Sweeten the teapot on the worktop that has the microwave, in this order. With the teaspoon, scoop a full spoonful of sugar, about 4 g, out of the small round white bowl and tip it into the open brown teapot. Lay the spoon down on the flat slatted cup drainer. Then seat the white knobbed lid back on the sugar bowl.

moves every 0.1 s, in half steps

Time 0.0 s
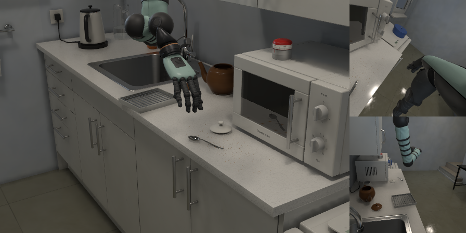C523 R502625573500600500551500414096t515488623i526605624m505606625r484606622l460602603e476593661

hold
Rm500498500
Rm500481499r501490501l500498501
Rm500456485r504458494l505476507
Rm500444462r505437467l511447495
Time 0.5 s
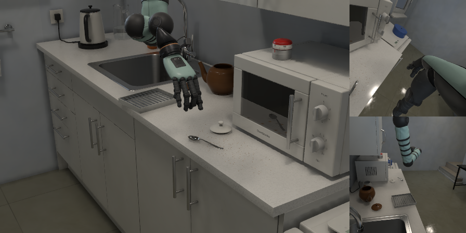C523 R502625573500600500551500414086t515488623i526605624m505573618r486578621l463588609e476593661

Ri500499500m500458456r504448447l512439467
Rm500481468r501476456l507460453
Rr500496478l502489465
Ri500501500m500499494r500499493l499502484
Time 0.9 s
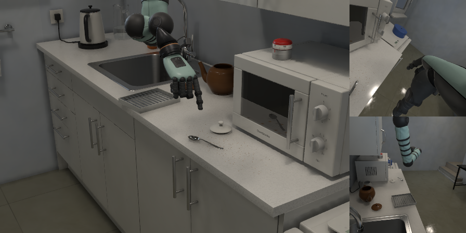C523 R502625573500600500551500414071t515488623i526604625m505543579r489540570l473537564e476593661

Rm500500495r500500495l500501494
B501498500
B503492500
B505484500
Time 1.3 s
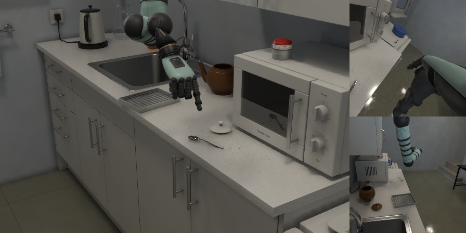C523 R501625572500600500551500414072t515488623i526605625m505543574r489540566l473537560e475593660

B508476500
B511469500
B513462500
B515455500
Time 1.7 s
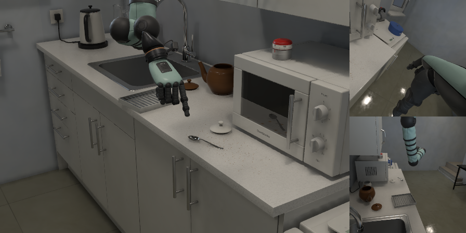C523 R491625560500600500551500414072t515488623i526605625m505543574r489540566l473537560e466593649

B517450500
B518446500
B520442501
B521438501
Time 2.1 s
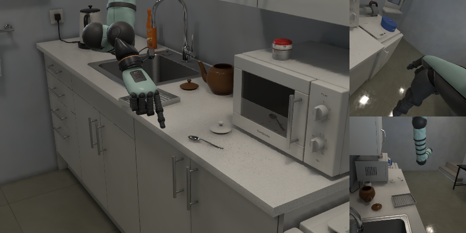C523 R474625540500600500551500414072t515488623i526605625m505543574r489540566l473537560e449593630

B521436500
B522435500
B522435500
B522436500
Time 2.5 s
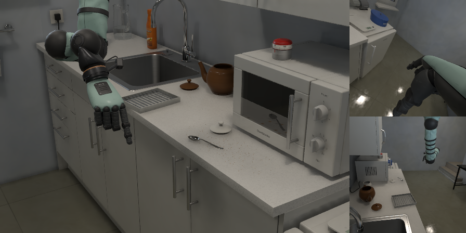C523 R453625516500600500551500414072t515488623i526605625m505543574r489540566l473537560e429593607

B521438500
B520440500
B519444500
B518448501
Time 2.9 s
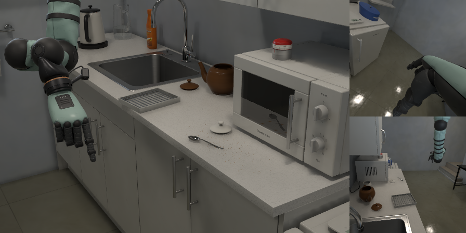C523 R435625495500600500551500414072t515488623i526605625m505543574r489540566l473537560e411593585

B516454501
B514460500
B511466500
B509473500
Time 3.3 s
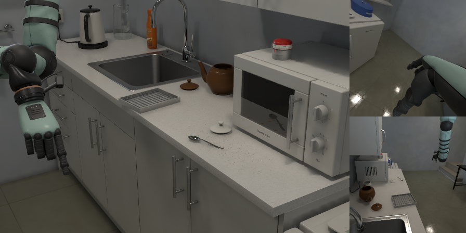C523 R424625481500600500551500414072t515488623i526605625m505543574r489540566l473537560e398593570

B506481500
B504489500
hold
hold
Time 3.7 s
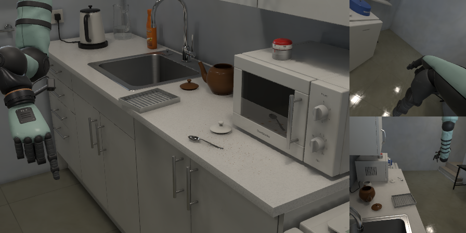C523 R421625478500600500551500414072t515488623i526605625m505543574r489540566l473537560e394593566

hold
hold
R504500500500498500500
R525506504500492500500t500503501i500496501
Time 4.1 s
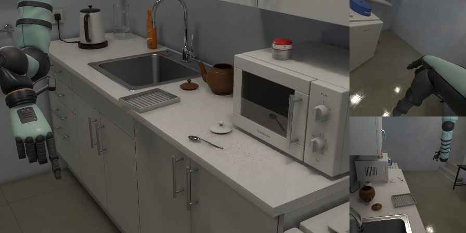C523 R422625478500600500552500415071t515488623i526605625m505543574r489540566l473537560e395593566

R549512510502482501500t500507501i499493501
R580520520504470502500t500510501i499490501
R601524522502464501500t500511500i499490500
R611528529502460501500t500510498i499490497
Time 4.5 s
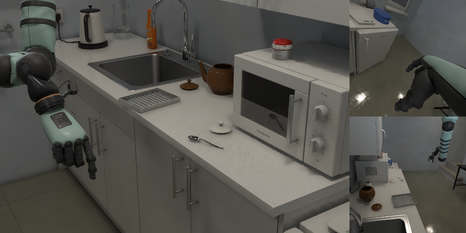C523 R441630483499600502571502430053t515500624i525592626m505543574r489540566l473537560e399592564

R607526537502460501500t500510493i499490492
R605524542502460501500t500511489i499490489
R604526548502460501500t500511486i499491487
R603526553503462499500t500510490i499491491
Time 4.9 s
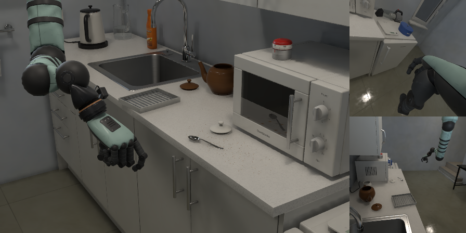C523 R465636493497600502589504455032t515514611i524578612m505543574r489540566l473537560e407591563

R599526557503462499500t500510495i499490496
R593526563501460498500t500510499i499490499
R592526569501460498500t500506500i499495500
R587526575500462500500i499495500
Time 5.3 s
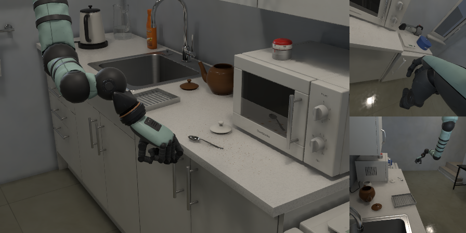C523 R486642507496600502599505484017t515524609i523569610m505543574r489540566l473537560e416590563

R583524578501462498500i500496500
R579526582501462498500t500501500
R576524583501464498500t500502500
R569524591501464498500t500503500
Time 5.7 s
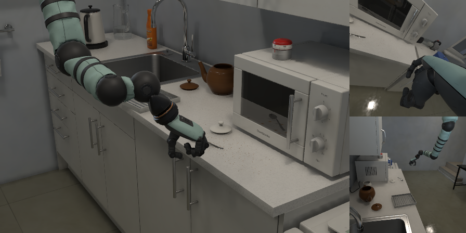C523 R504647526496600502599504513013t516526609i522565610m505543574r489540566l473537560e424589565

R566524594501462498500t500502499i500497499r500500499l500500499
R559526597501462498500t500500499i500500499r500501500
R556524600499462497500t500501500i500501500
R548524605501464498500t500501500
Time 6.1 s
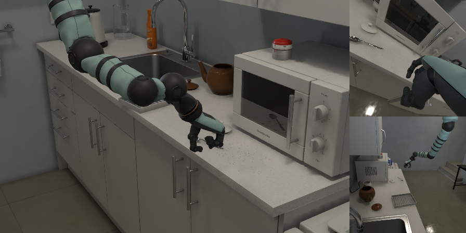C523 R517653548496600500591503541012t516527608i522565609m505543574r489541566l473537559e433588568

R544524605502464496500l500500501
R536524607500464496500r500499500
R531524612500464496500
R527524612502464496500
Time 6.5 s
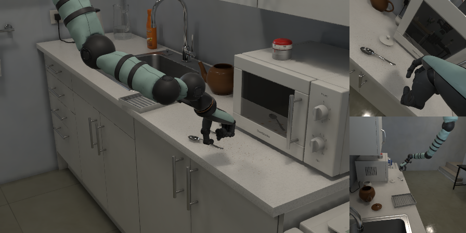C523 R525659572499600500576501565011t516528608i523565610m505543574r489540566l473537560e440587574

R521522606501464498500
R513518586501472498500
R507512560501482498500
R502506530501490498500
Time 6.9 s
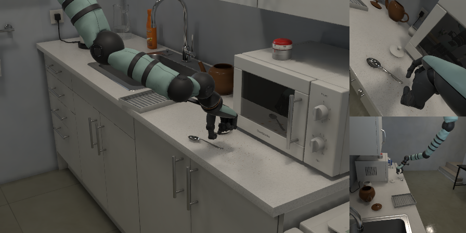C523 R528662589500600500562500578011t516528608i523565610m505543574r489540566l473537560e446586579

R502502513
hold
hold
hold
R495510509
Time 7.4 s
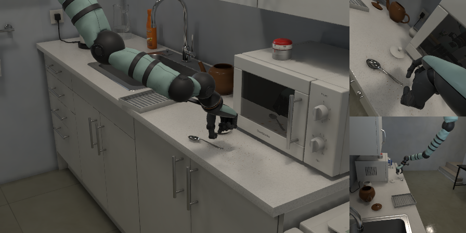C523 R528662590500600500562500579011t516528608i523565610m505543574r489540566l473537560e446586580

R491520522
R487534529
R486540527
R490538519
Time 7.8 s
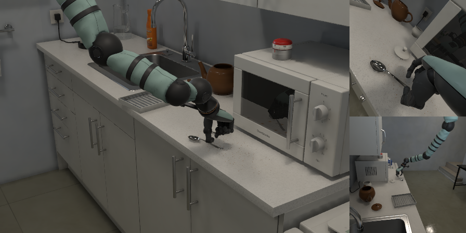C523 R525669595500600500562500579011t516528608i523565610m505543574r489540566l473537560e444588583

R494532511
R499524502
R500518500500502500500
R500512500
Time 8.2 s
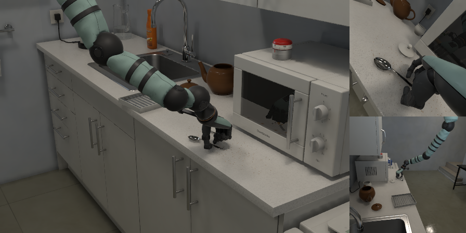C523 R525675597500600500562500578011t516528608i523565610m505543574r489540566l473537560e445588584

R500508500
hold
hold
hold
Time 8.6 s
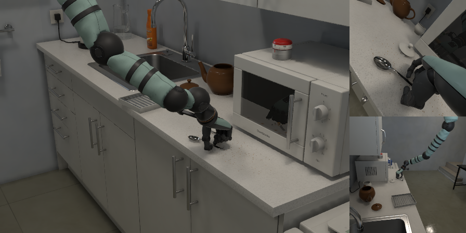C523 R525675597500600500562500578011t516528608i523565609m505543574r489540566l473537560e445587584

hold
hold
Rt499500501
Ri500500501
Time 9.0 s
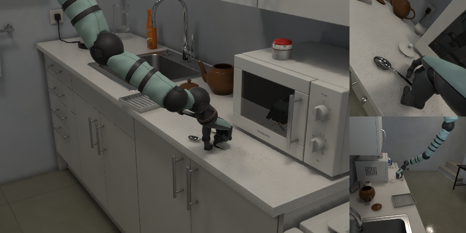C523 R525675597500600500562500578011t516528608i523565609m505543574r489540566l473537560e445587584

R499502502t500503501i500497501
R499500502t500505499i499495499m500500499r500500499l500500499
Rt501512496i499489495m500500497r500500497l500500497
R498500499t502516492i499485491
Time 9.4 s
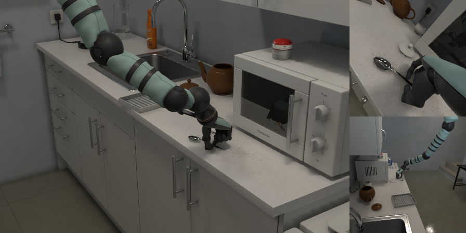C523 R525675597500600500562500578003t516533607i522559608m505543573r489540565l473537559e445588584

Rt500497501i500503501m500500499r500500499l500500499
Ri501508505m500500503r500500502l500500502
Rt500491504i501510506m500500503
Rt500500502i500499502
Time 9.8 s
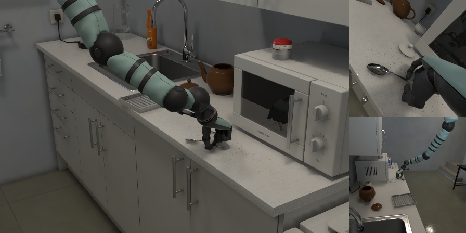C523 R525675597500600500562500578006t516531608i522562610m505543574r489540565l473537559e445588584

Rt500507500i500495500
hold
Ri500494499
Rt500503500i500495500
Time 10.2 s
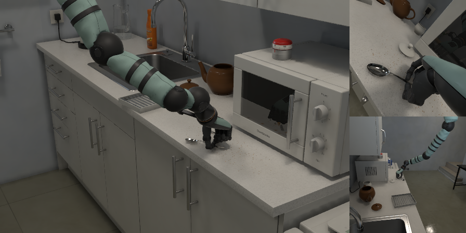C523 R525675597500600500562500578000t516537608i522557610m505543574r489540566l473537559e445588584

Rt500498500i500499500
Rt500502498i500497498m500500499r500500499l500500499
Rt501505497i500495496m500500497r500500497l500500498
Rt501506497i500494496l500500497
